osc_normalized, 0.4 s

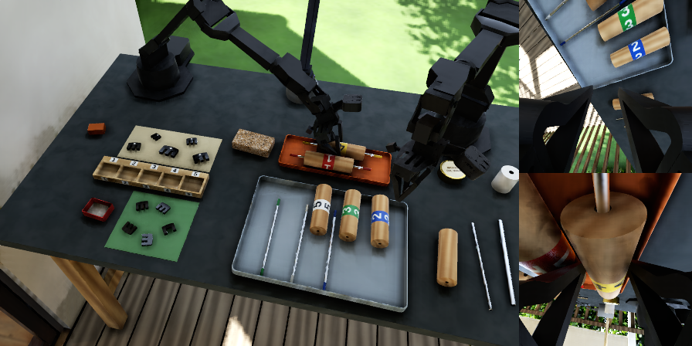R 238 155 26, 13 56 -81, -99 -1 -17, 45. L 494 292 197, 25 0 -97, -86 45 -22, 30. Camera 1032 135 833, -62 -16 -77, -26 96 1

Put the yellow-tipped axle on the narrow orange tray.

[-0.017, -0.016, 0.138, -0.015, 0.005, -0.001, -0.38, 0.000, 0.000, 0.000, 0.000, 0.000, 0.000, 0.10]
